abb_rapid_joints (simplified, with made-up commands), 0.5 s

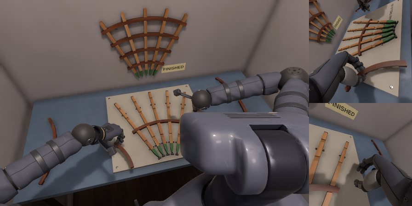R joints 96 53 -113 125 51 -93 124, 471 -268 56, 0 1 -100, 67 -74 -1, 24, tips 15 27 125, 24 67 125, 7 66 125, -10 40 66, -21 39 59. L joints 84 59 -98 123 74 -45 10, 444 136 56, 0 1 -100, -53 85 1, 9, tips 15 -35 125, 23 -59 125, 7 -59 126, -10 -42 56, -22 -41 51. Torso joints 641. Base. Camera 15 158 796, 59 -27 -76, -39 -92 2
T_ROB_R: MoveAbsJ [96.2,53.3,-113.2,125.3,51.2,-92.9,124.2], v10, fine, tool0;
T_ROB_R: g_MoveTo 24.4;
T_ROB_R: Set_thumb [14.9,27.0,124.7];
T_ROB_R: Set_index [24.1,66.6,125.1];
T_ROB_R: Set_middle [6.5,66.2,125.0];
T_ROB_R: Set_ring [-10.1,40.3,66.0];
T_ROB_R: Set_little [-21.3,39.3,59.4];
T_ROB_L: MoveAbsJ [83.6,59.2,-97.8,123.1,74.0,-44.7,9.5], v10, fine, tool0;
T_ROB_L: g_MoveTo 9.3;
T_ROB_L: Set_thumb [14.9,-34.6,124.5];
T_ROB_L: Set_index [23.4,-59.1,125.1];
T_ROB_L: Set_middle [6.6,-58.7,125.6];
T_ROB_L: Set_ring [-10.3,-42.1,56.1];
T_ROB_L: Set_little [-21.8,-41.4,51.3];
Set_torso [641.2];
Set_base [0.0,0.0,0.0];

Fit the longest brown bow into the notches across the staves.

T_ROB_R: MoveAbsJ [98.1,68.0,-114.3,117.5,55.3,-96.1,128.0], v300, fine, tool0;
T_ROB_R: g_MoveTo 24.9;
T_ROB_R: Set_thumb [15.0,27.2,124.7];
T_ROB_R: Set_index [24.1,67.2,125.0];
T_ROB_R: Set_ring [-10.2,40.2,65.9];
T_ROB_R: Set_little [-21.3,39.4,58.9];
T_ROB_L: MoveAbsJ [76.6,32.4,-92.0,125.8,40.4,-77.2,73.4], v300, fine, tool0;
T_ROB_L: g_MoveTo 0.0;
T_ROB_L: Set_thumb [16.1,-47.2,120.9];
T_ROB_L: Set_index [22.6,-53.9,123.4];
T_ROB_L: Set_middle [5.9,-52.4,122.9];
T_ROB_L: Set_ring [-10.1,-42.0,56.1];
T_ROB_L: Set_little [-21.4,-41.4,51.2];
Set_torso [639.4];
Set_base [-0.1,0.0,0.0];
